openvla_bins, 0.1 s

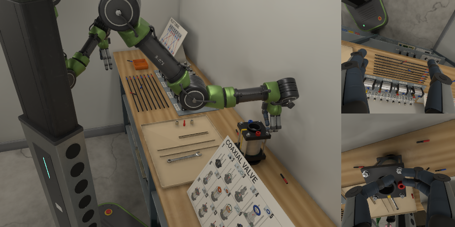R 419 62 1231, 2 83 55, 12 55 -83, 13, tips 0 -16 129, 12 15 130, -12 15 131. L -364 -286 1599, -1 83 55, -44 -50 75, 126, tips 0 75 145, 12 -74 147, -12 -74 147. Base. Camera 1780, 1 -83 -55

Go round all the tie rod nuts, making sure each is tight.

129 129 128 127 138 135 26 128 128 128 128 128 128 128 128 128 128 128 128 128 128 128 255 128 128 128 128 128 128 128 128 128 128 128 128
